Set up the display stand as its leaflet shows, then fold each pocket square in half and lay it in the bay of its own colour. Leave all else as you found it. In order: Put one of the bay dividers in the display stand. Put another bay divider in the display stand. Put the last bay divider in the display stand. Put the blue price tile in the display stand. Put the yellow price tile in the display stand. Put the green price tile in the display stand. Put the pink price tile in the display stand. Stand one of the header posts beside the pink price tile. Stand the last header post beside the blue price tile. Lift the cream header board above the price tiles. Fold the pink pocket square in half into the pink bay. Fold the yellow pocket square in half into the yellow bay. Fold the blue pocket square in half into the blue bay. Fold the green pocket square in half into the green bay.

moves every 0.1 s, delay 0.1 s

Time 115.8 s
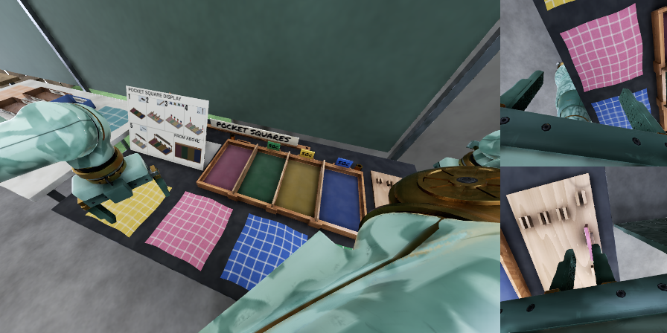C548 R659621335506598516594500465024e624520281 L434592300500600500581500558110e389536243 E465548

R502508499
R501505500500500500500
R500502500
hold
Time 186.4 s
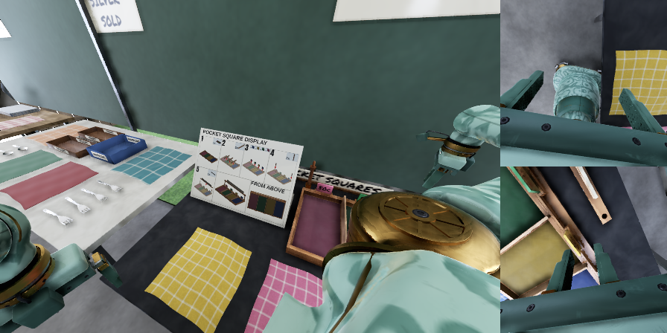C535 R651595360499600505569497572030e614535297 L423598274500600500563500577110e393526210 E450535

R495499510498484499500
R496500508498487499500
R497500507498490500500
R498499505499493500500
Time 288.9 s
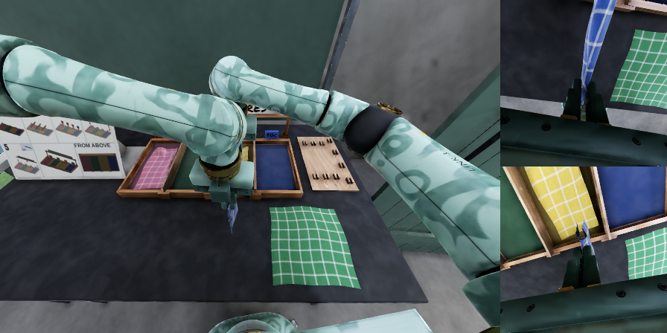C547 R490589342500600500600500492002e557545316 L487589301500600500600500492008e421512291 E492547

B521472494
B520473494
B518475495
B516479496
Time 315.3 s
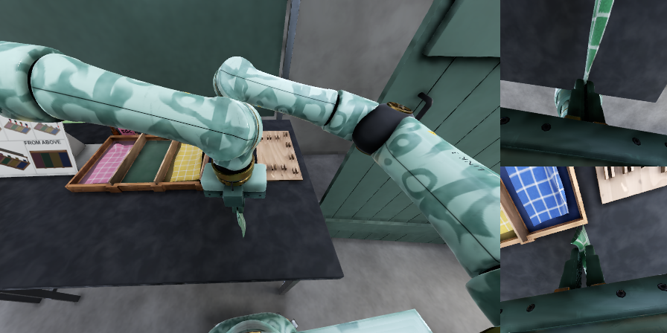C547 R493589340500600500600500498008e559545315 L492589299500600500600500498002e423515292 E492547

B514526502
B516530502
B518534503
B519537504
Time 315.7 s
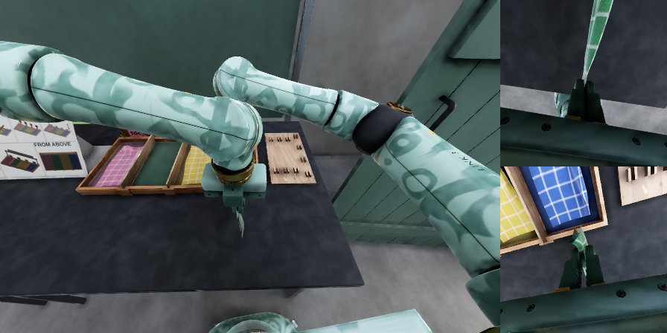C547 R493589340500600500600500498008e557545315 L492589299500600500600500498002e421515292 E492547

B520539504
B522541503
B523543503
B523543504
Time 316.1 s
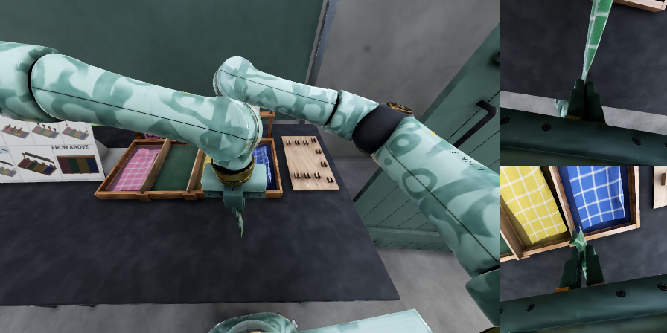C547 R493589340500600500600500498008e559545315 L492589299500600500600500498002e423515292 E492547

B523544504
B523544504
B522543504
B521541504
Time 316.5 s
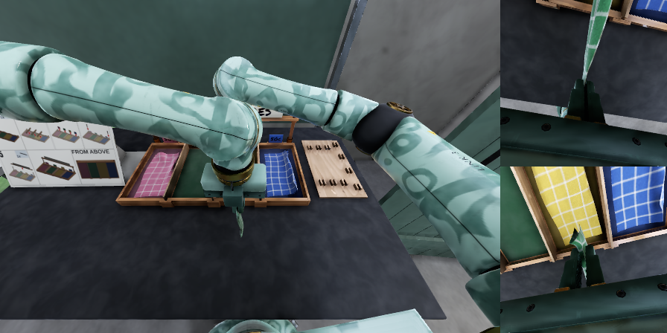C547 R493589340501600500600499498008e559545315 L492589299500600500600500498002e423515292 E492547

B521540503
L501499499 B520537503
B518533503
B516530503
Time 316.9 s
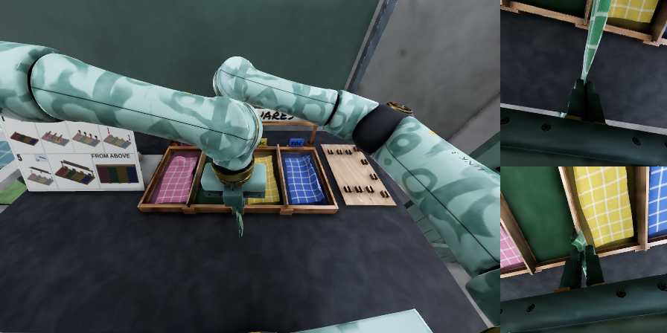C547 R493589340501600500600499498008e560545314 L493589299500600500600500498002e424515292 E492547

B514526502
B511522501
B509518501
B506512501
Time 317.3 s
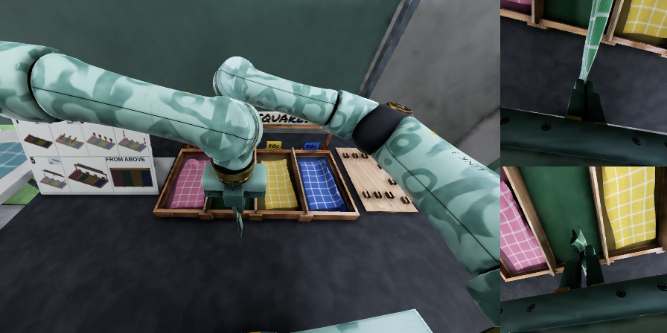C547 R493589340501600500600499498008e560545314 L493589299501600500600499498002e424515291 E492547

B504507501
hold
hold
hold
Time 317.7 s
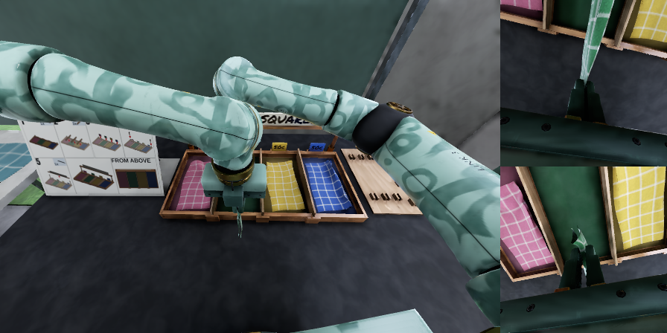C547 R493589340501600500600499498008e559545314 L493589299500600500600500498002e423515292 E492547

hold
hold
hold
hold
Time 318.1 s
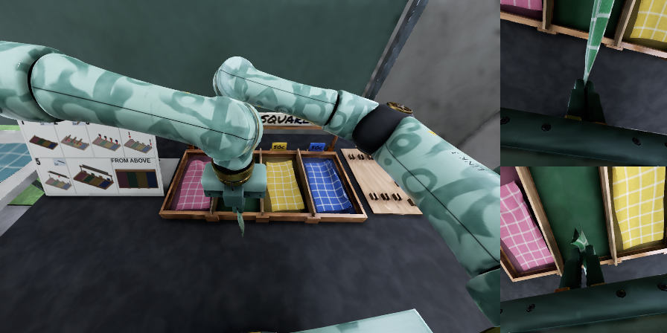C547 R493589340501600500600499498008e559545314 L493589299500600500600500498002e423515292 E492547

hold
hold
hold
hold
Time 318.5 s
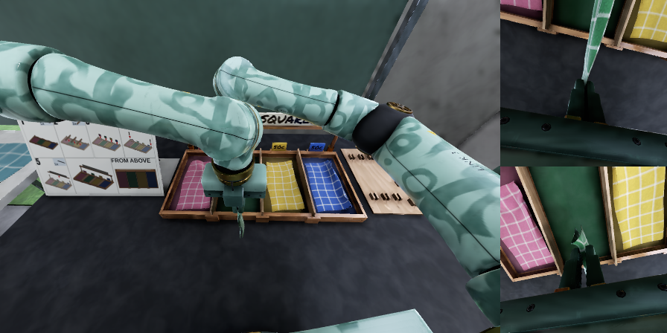C547 R493589340501600500600499498008e559545314 L493589299500600500600500498002e423515292 E492547

hold
hold
hold
hold
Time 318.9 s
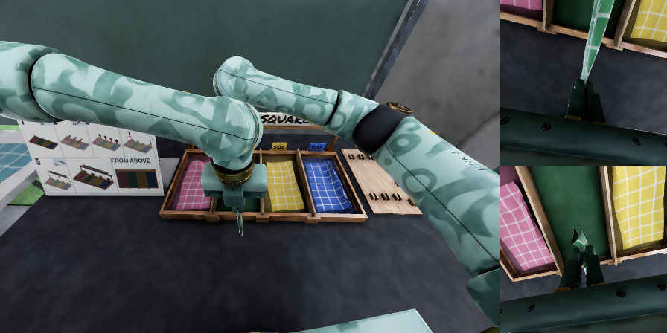C547 R493589340501600500600499498008e559545314 L493589299500600500600500498002e423515292 E492547

hold
hold
hold
R499500502500500501500 L498500502500500501500
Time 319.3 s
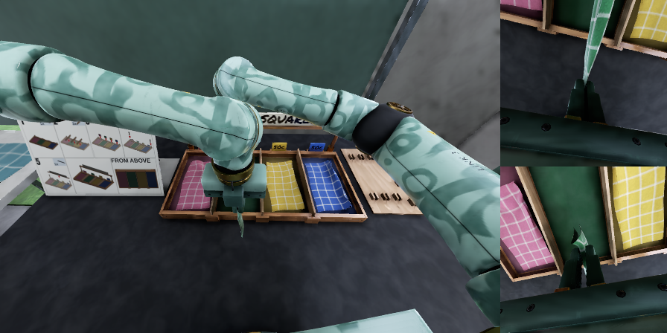C547 R493589340501600500600499498008e559545314 L493589299500600500600500498002e423515292 E492547

R497501506500500502500 L496501506500500502500
R493502512500500504500 L493502512500500504500
R490503518500500506500 L491503517500501505500
R489503520501500506500 L489504521501501506500
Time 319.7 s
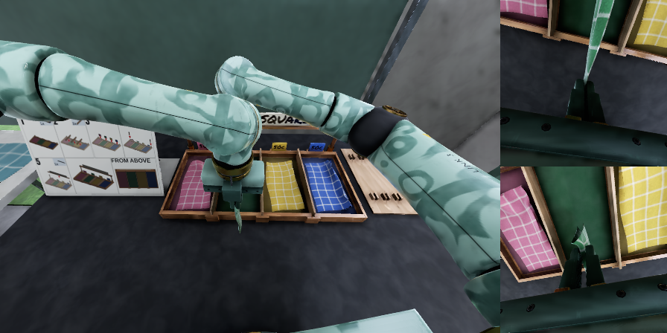C547 R491590344496600500600504498008e558547314 L490589303496600500600504498002e424515292 E492547

R488503521501501507500 L488504522501500507500
R488503522501501507500 L488504522501500507500
R488503522501500507500 L488504522501500507500
R488503522501500507500 L487504521501501507500
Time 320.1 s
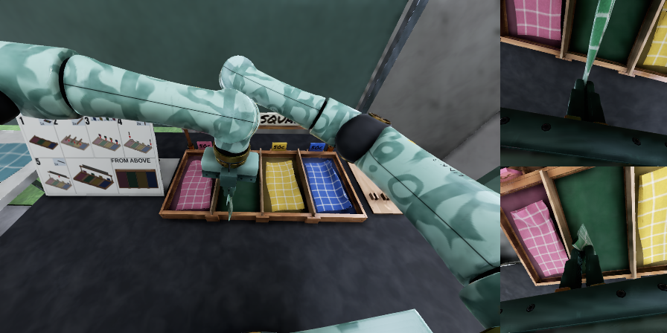C547 R486591353486599500599514497007e553550314 L485591313486599500599514497002e426516292 E492547

R488504521501500508500 L488505521501501507500
R488507519501500508500 L488508519501500507500
R488510517501501507500 L488511517501500508500
R488513513501501507500 L489513514501500508500
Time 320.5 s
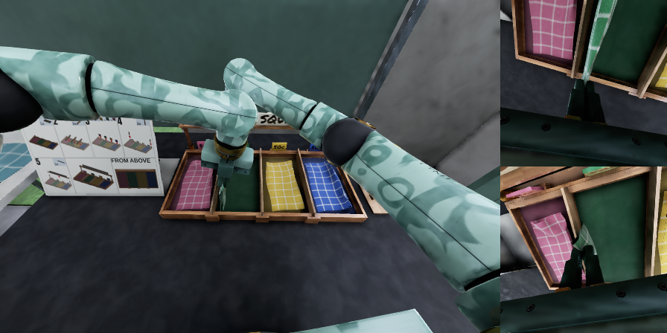C547 R481594362475597500597525497007e546551313 L479595321476597501597524497002e430518294 E492547

R490515510501500507500 L490514510501500507500
R493512507501500506500 L493511506500500505500
R495507504500500504500 L496507504500500503500
R498503502 L498504501
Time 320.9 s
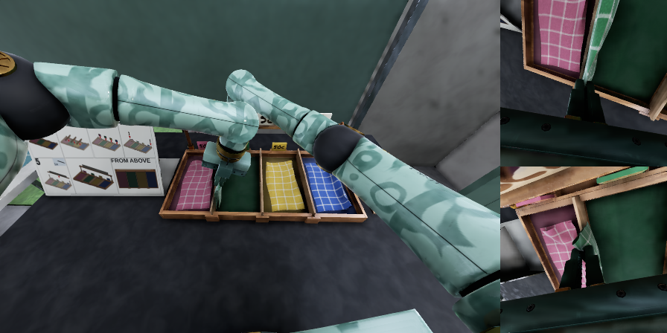C547 R477600366467594501594533496007e542554311 L475600326467594501594533497002e434521295 E492547

R500502500 L500503500
R500503499 L501503499
R500504499 L501504499
R501505499 L501506499
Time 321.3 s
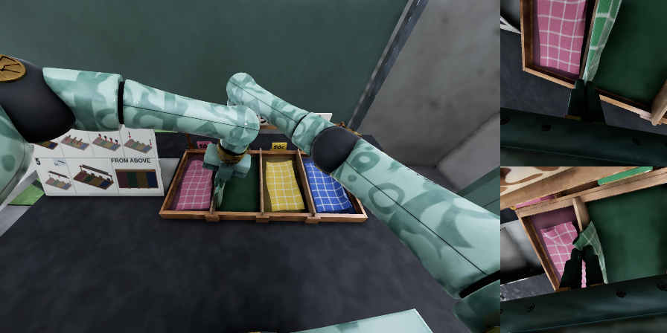C547 R477602367466594501594534496007e541555311 L475602326466594501594534497002e434523295 E492547

R503506499 L502507499
R506506500 L505506499
R508506500 L508505500
R509506499500500499500 L510505500
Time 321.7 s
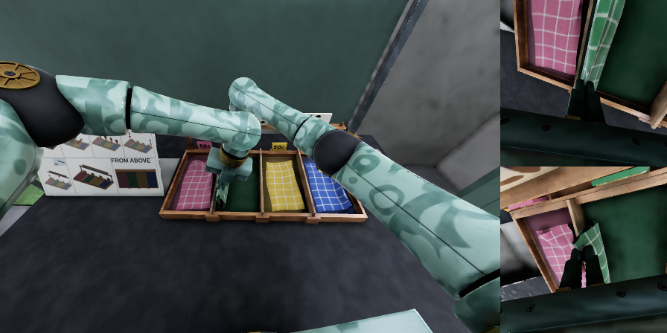C547 R478604367466594501594534496007e543556311 L476605326466594501594534497002e436525296 E492547

R510505499 L511505499500501499500
R511505499500500499500 L511505499
R511505499500500499500 L511506498500500498500
R511506499500500498500 L510506499
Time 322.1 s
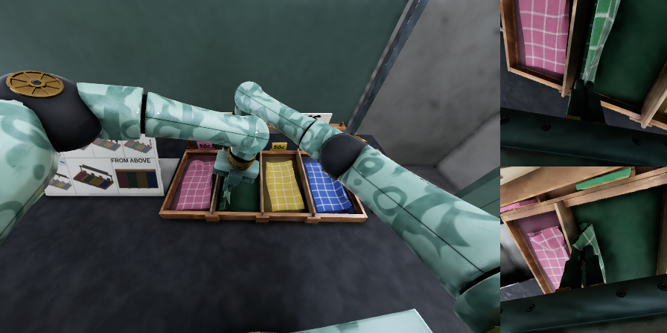C547 R483607367467595501594533496007e547559311 L482608326467594501594533496002e439527296 E492547

R509507499 L509507499500500498500
R509507499500500499500 L510507499
R510507499500500498500 L510507499500500499500
R510507499 L510507499501500499500
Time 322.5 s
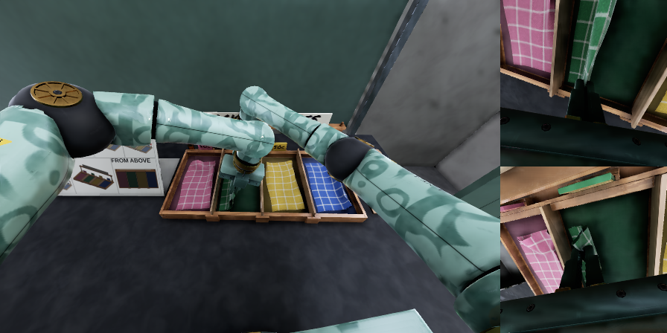C547 R487610367469595501595531497007e551561311 L485610326469595501595531496002e442530297 E492547

R509508499500500499500 L509508499501500498500
R508508500500500499500 L508508499500500498500
R508508500500500498500 L508507500500500498500
R509508499500500498500 L509508499
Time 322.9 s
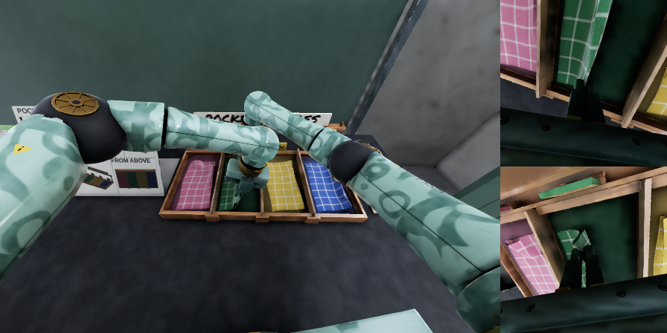C547 R491614367471596501596529497007e553563311 L490614326472596501596528497002e445533297 E492547

R509508499500500498500 L509509499500500498500
R509508499 L508508499
R508508500500500498500 L508508499500500498500
R507508500500500498500 L508509499500500498500
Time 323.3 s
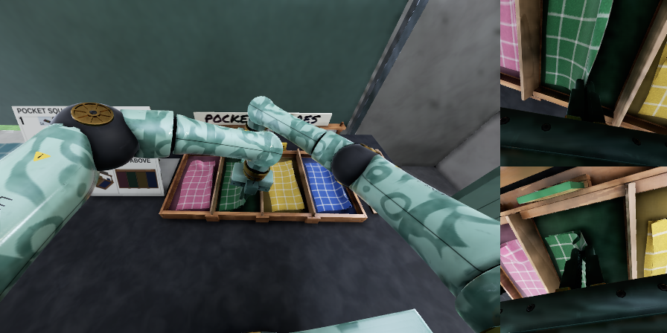C547 R495618366474597501596526497007e555565310 L493618325474597501597526497002e447536297 E492547

R507508499500500498500 L508508499500500498500
R507508499500500498500 L507508499500500498500
R507507499500500498500 L507507500500500498500
R506505499 L505505500
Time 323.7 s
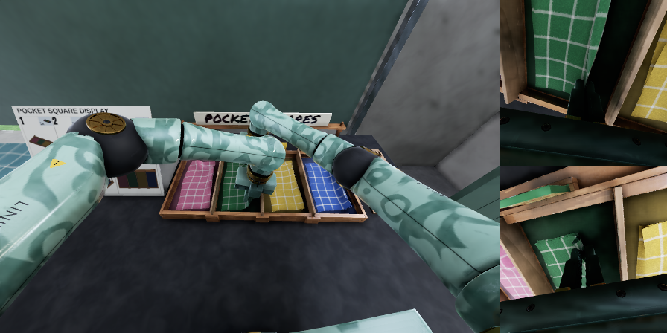C547 R498622366477597501597523497007e556566310 L496622325477597501597523497002e449540297 E492547

R504504500 L504503499
R503502500 L503502499
hold
R501500499 L501500499
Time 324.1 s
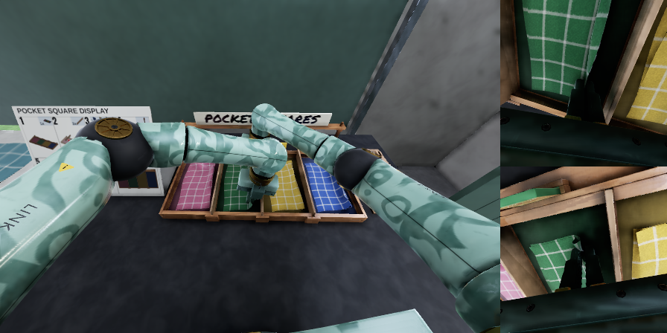C547 R500624366478597501597522497007e557567310 L498624325478597501597522497002e451542297 E492547

hold
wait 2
R500497500 L500498500
R500496500500500500514 L500496500500500500519
R500496500
